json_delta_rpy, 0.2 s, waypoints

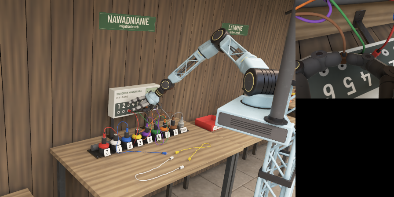R 874 -197 218, 57 22 -79, 15 92 37, 7, tips 0 -18 157, 30 121 160, 0 12 159, -30 126 155. Camera -219 1374 868, 53 -80 -28, -82 -57 8

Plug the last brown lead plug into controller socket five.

{"arm": {"position": {"x": 5.7, "y": -2.6, "z": 2.4}, "grip": 0.00, "thumb": {"thumb_x": 0.0, "thumb_y": 16.9, "thumb_z": -10.3}, "index": {"index_x": 0.0, "index_y": 4.1, "index_z": -4.3}, "middle": {"middle_x": 0.0, "middle_y": -26.7, "middle_z": -17.5}}}
